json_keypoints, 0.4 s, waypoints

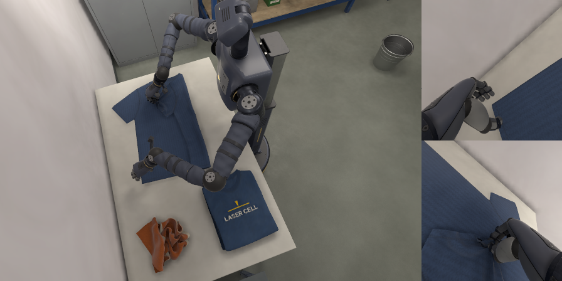R 473 -227 828, -10 0 -100, 99 4 -10, 0, tips 14 49 120, 19 60 125, 3 58 124, -12 53 122, -28 56 109. L 614 220 873, 0 0 -100, -100 6 0, 50, tips 15 -14 124, 21 -79 125, 4 -80 125, -12 -80 122, -27 -82 109. Base. Camera 362 736 2113, -9 -42 -90, -96 28 -4
{"right": {"points": [484.6, -227.1, 947.5, 463.2, -227.6, 829.0, 483.1, -226.8, 827.1], "thumb": [14.0, 48.9, 119.9], "index": [19.1, 60.0, 125.4], "middle": [3.2, 57.6, 124.0], "ring": [-12.3, 53.3, 121.6], "little": [-27.8, 55.8, 109.5]}, "left": {"points": [614.0, 220.4, 993.3, 579.0, 222.1, 873.3, 649.0, 218.0, 873.3], "thumb": [15.1, -14.4, 124.5], "index": [21.2, -79.5, 125.4], "middle": [3.9, -79.6, 125.2], "ring": [-12.4, -80.4, 121.6], "little": [-27.3, -81.9, 109.5]}, "base": [0.0, 0.0, 0.000]}

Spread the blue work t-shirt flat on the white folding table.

{"right": {"points": [486.8, -227.2, 978.6, 455.5, -228.3, 862.3, 475.4, -227.4, 858.7], "thumb": [19.6, 70.8, 107.6], "index": [19.6, 38.5, 116.3], "middle": [4.6, 50.2, 120.5], "ring": [-12.3, 53.2, 121.6], "little": [-27.7, 56.4, 109.5]}, "left": {"points": [613.9, 220.4, 993.3, 578.8, 222.1, 873.3, 649.0, 218.0, 873.4], "thumb": [15.2, -14.2, 124.5], "index": [21.2, -80.0, 125.4], "ring": [-12.5, -81.0, 121.6]}}
